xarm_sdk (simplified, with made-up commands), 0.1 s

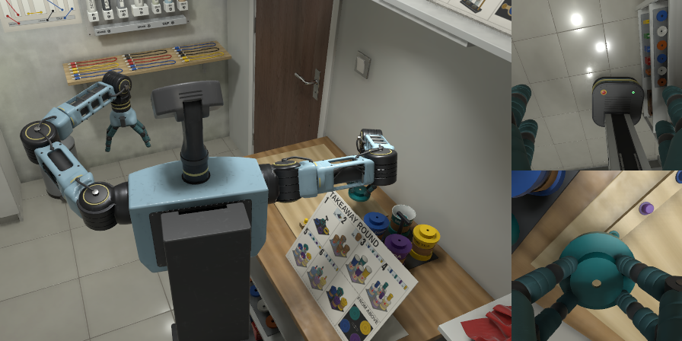R 354 -623 130, 0 0 -100, 55 83 1, 32, tips 19 -24 131, 19 24 131, -19 25 131, -19 -25 131. L 524 181 330, 0 0 -100, 0 -100 0, 112, tips 19 66 131, 19 -66 131, -19 -66 131, -19 66 131. Base. Camera -824 67 1207, 77 -19 -61, -23 -97 2
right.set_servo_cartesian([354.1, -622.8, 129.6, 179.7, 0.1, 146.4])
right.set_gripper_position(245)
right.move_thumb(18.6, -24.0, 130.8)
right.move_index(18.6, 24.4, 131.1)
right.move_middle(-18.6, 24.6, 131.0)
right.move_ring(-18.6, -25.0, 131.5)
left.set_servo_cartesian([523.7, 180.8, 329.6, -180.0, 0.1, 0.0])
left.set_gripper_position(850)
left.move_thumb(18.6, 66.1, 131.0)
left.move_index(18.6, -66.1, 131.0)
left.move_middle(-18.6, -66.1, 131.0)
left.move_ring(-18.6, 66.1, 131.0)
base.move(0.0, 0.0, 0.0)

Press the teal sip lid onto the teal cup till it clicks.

right.set_servo_cartesian([308.5, -668.1, 143.5, 180.1, 0.4, 146.9])
right.set_gripper_position(133)
right.move_thumb(18.6, -21.6, 130.3)
right.move_index(18.6, 19.8, 130.4)
right.move_middle(-18.6, 20.6, 130.4)
right.move_ring(-18.6, -21.6, 131.6)
left.set_servo_cartesian([523.6, 180.9, 329.6, -179.9, 0.1, 0.0])
base.move(-0.2, 0.0, 0.0)
